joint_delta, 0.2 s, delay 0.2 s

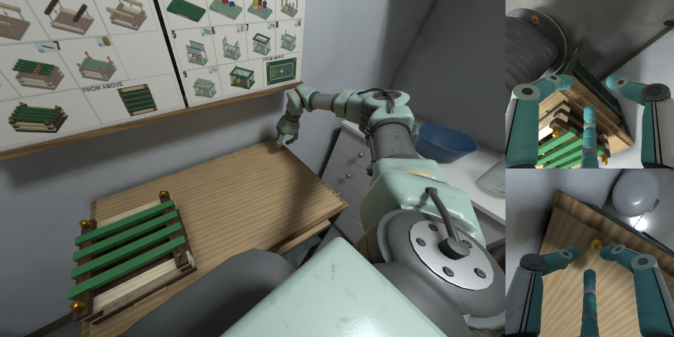R joints 90 62 -106 68 -108 72 -5, 572 -543 198, 25 -4 -97, -96 13 -26, 31, tips 0 -23 147, 21 12 147, -21 12 146. L joints 118 88 -111 134 133 -115 -23, 301 401 297, 0 0 -100, 29 96 0, 49, tips 0 33 147, 28 -17 146, -28 -16 147. Torso joints 429. Base. Head -34 46. Camera 91 -46 716, 57 -39 -72, -57 -82 0

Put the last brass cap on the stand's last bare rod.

R488501506470519488444501t500499500i500500500m500500500 L500500500500500500500499t500501500i500500501m500500500 B500500500 E500500
